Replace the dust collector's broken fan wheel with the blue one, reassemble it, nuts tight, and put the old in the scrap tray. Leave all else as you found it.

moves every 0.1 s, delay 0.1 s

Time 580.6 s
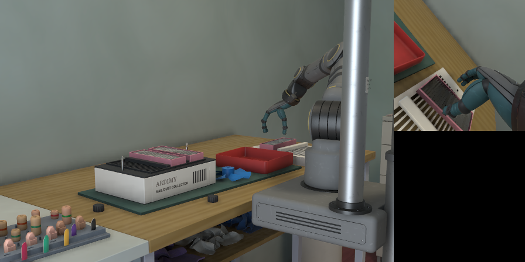C509 R569573715500600500419500559062t513502605i518576605m503577605e606510627

R451490441500478500500
R450492440499477500500
R449492440499477500500
R450492440499477500500
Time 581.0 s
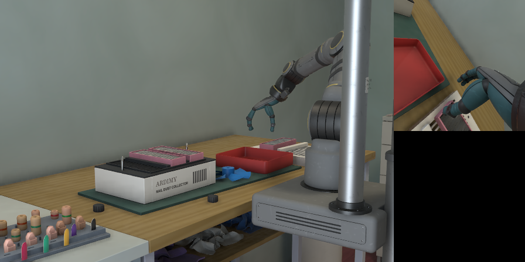C509 R555569698500600501408499540062t513502605i518576605m504577605e605502619

R449492439499477500500
R450493439499477500500
R450493439499477500500
R450493440500477500500e491491491
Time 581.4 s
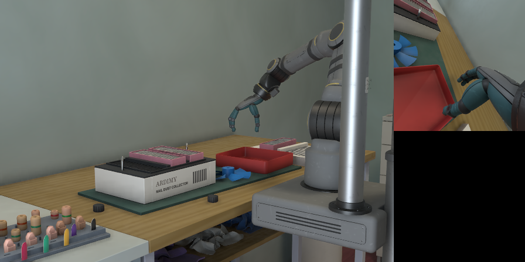C509 R539567680500600500401500517062t513502605i518576605m504577605e603497614

R450493440500477500500
R450493440500478500500
R450492440500478500500
R450492440499478500500
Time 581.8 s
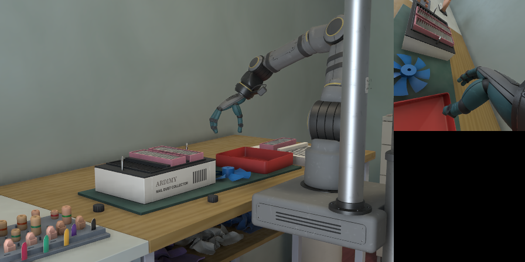C509 R524565663500600500400500493062t513502605i518576605m504577605e599494612

R450492440499477500500
R450493440499477500500
R450493440500477500500
R450493440500477501500
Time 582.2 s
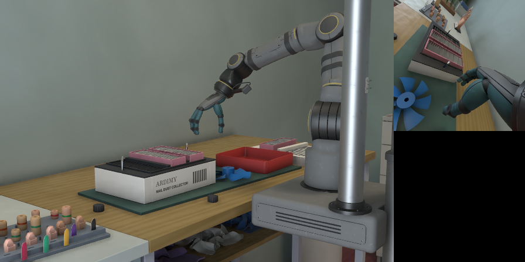C509 R509562645501600500405501470062t513502605i518576605m504577605e593493612

R450492440500477501500
R450492440499477501500
R451492440499478500500
R451494441500478500500
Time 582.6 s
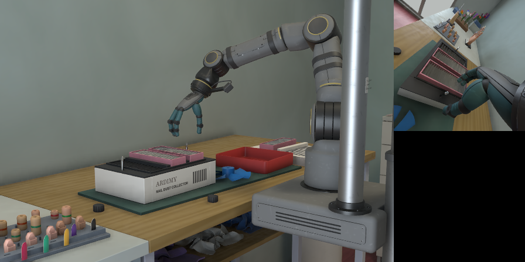C509 R493560627500600500415500448062t513502605i518576605m504577605e584494615

R455501446500480500500
R461509453500483500500
R473516466500488501500
R483519479500492501500
